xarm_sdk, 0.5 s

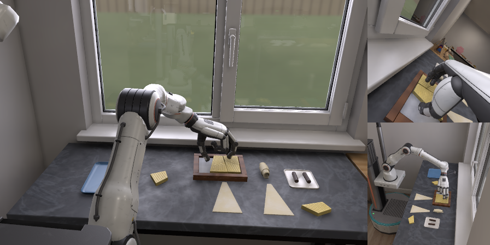R 755 -229 53, 3 -20 -98, 16 -97 21, 69, tips 21 21 176, 34 111 178, 9 111 178, -14 58 92, -30 55 85. Base. Camera -429 -220 696, 91 10 -39, 12 -99 1
arm.set_servo_cartesian([754.8, -229.1, 52.8, 168.1, 0.1, 9.2])
arm.set_gripper_position(428)
arm.move_thumb(21.0, 21.0, 176.4)
arm.move_index(34.0, 110.8, 177.7)
arm.move_middle(9.3, 111.1, 178.3)
arm.move_ring(-14.1, 58.4, 92.0)
arm.move_little(-30.2, 55.2, 84.9)
base.move(0.0, 0.0, 0.0)

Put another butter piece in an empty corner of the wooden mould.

arm.set_servo_cartesian([727.7, -184.2, 81.4, 170.4, -0.1, 31.8])
arm.set_gripper_position(422)
arm.move_thumb(21.0, 22.1, 176.4)
arm.move_index(34.0, 110.3, 177.7)
arm.move_middle(9.3, 111.1, 178.2)
arm.move_ring(-14.1, 57.5, 93.3)
arm.move_little(-29.7, 55.3, 84.9)
